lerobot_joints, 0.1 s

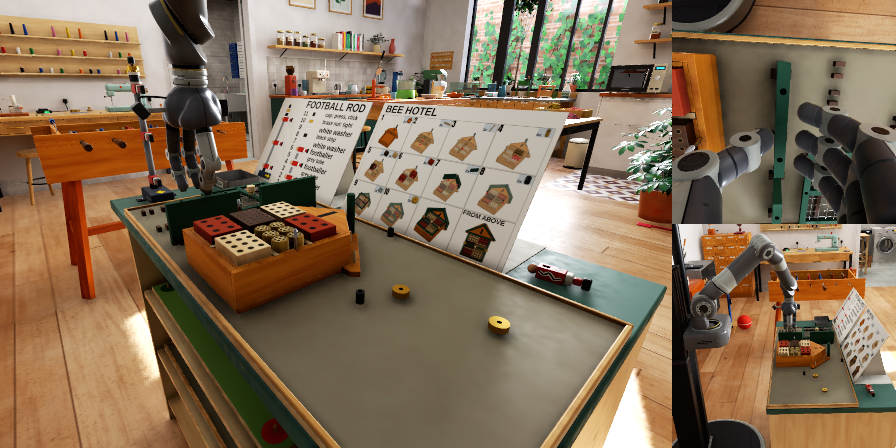R joints -7 46 39 103 -51 50 -31, 501 346 131, 1 6 -100, 11 99 6, 21, tips 0 -22 175, 30 22 178, 0 22 178, -30 22 178. Torso joints 768. Camera 186 -328 309, 67 65 -36, 69 -72 0
{"j1.pos": -7.1, "j2.pos": 46.3, "j3.pos": 39.3, "j4.pos": 102.5, "j5.pos": -51.2, "j6.pos": 49.8, "j7.pos": -31.5, "grip.pos": 14, "thumb_x.pos": 0.0, "thumb_y.pos": -22.5, "thumb_z.pos": 175.1, "index_x.pos": 30.3, "index_y.pos": 21.8, "index_z.pos": 178.2, "middle_x.pos": 0.0, "middle_y.pos": 21.8, "middle_z.pos": 177.7, "ring_x.pos": -30.3, "ring_y.pos": 22.3, "ring_z.pos": 177.7, "t1.pos": 767.7}

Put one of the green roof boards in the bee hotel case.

{"j1.pos": -8.1, "j2.pos": 48.3, "j3.pos": 37.6, "j4.pos": 102.7, "j5.pos": -52.2, "j6.pos": 47.2, "j7.pos": -29.6, "grip.pos": 15, "thumb_x.pos": 0.0, "thumb_y.pos": -24.0, "thumb_z.pos": 176.3, "index_x.pos": 30.3, "index_y.pos": 21.2, "index_z.pos": 178.0, "middle_x.pos": 0.0, "middle_y.pos": 22.0, "middle_z.pos": 178.5, "ring_x.pos": -30.3, "ring_y.pos": 22.5, "ring_z.pos": 178.5, "t1.pos": 767.7}
